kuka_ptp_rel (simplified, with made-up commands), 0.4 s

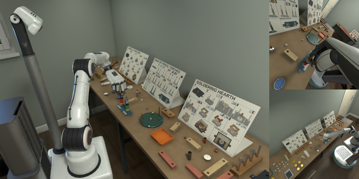R joints -68 40 68 -69 122 93, 383 504 127, 0 0 -100, 43 -90 0, 7, tips 19 52 175, 34 85 178, 9 76 175, -14 59 83, -31 58 76. Torso joints 457. Base. Camera 153 -734 827, 24 85 -48, 95 -30 -7

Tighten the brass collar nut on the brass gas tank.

PTP_REL {A1 -1.79, A2 -10.70, A3 17.02, A4 3.55, A5 -25.95, A6 -4.72}
GRIP(32.1)
SET_thumb({thumb_x 0.7, thumb_y -8.6, thumb_z 1.5})
SET_index({index_x 0.1, index_y 4.3, index_z 0.7})
SET_middle({middle_x -0.4, middle_y 4.4, middle_z 0.6})
SET_ring({ring_x 0.2, ring_y -0.6, ring_z 4.3})
SET_little({little_x -0.3, little_y -1.1, little_z 4.5})
